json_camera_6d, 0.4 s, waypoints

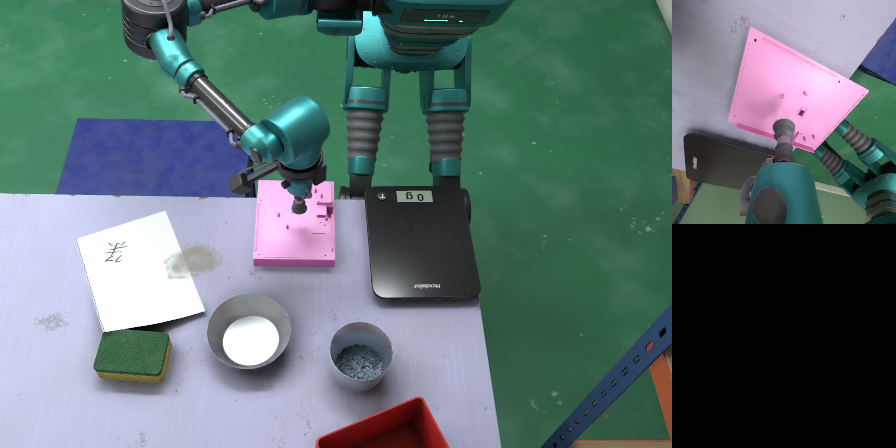R -58 -25 1073, -4 58 81, -63 -65 43, 40. Camera 1672, 4 -58 -81
{"arm": {"position": [-0.058, -0.025, 1.073], "rotation": [-0.776, 0.494, -0.392, -0.629, -0.646, 0.433], "gripper": 0.040}}

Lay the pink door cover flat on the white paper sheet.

{"arm": {"position": [-0.057, -0.003, 1.103], "rotation": [-0.776, 0.494, -0.393, -0.630, -0.645, 0.432], "gripper": 0.040}}
